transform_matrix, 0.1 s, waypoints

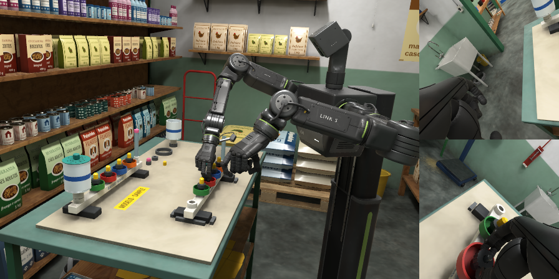R 515 1 102, 0 -1 -100, 49 87 -1, 19, tips 10 20 104, 20 52 105, 5 52 104, -8 33 51, -17 33 46. L 532 406 264, -1 0 -100, -98 -20 1, 28, tips 13 -11 90, 13 -67 92, 5 -37 62, -9 -34 55, -18 -33 50. Base. Camera 813 1207 598, -23 -93 -28, -97 22 5
right matrix: -0.869 0.494 0.004 0.515 0.494 0.869 -0.009 0.001 -0.008 -0.006 -1.000 0.102; gripper: 0.019; thumb: 0.010 0.020 0.104; index: 0.020 0.052 0.105; middle: 0.005 0.052 0.104; ring: -0.008 0.033 0.051; little: -0.017 0.033 0.046
left matrix: 0.196 -0.981 -0.006 0.532 -0.981 -0.196 -0.004 0.406 0.003 0.006 -1.000 0.264; gripper: 0.028; thumb: 0.013 -0.011 0.090; index: 0.013 -0.067 0.092; middle: 0.005 -0.037 0.062; ring: -0.009 -0.034 0.055; little: -0.018 -0.033 0.050
base: 0.000 0.000 0.000

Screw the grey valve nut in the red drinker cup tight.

right matrix: -0.734 0.679 0.003 0.514 0.679 0.734 -0.009 0.001 -0.008 -0.004 -1.000 0.105; gripper: 0.004; thumb: 0.015 0.042 0.097; index: 0.018 0.040 0.101; middle: 0.005 0.044 0.101; ring: -0.008 0.033 0.049; little: -0.017 0.033 0.044
left matrix: 0.196 -0.981 -0.005 0.532 -0.981 -0.196 -0.004 0.406 0.003 0.005 -1.000 0.264; gripper: 0.029; thumb: 0.013 -0.011 0.091; index: 0.013 -0.068 0.092; little: -0.018 -0.033 0.049
base: 0.000 0.000 0.001
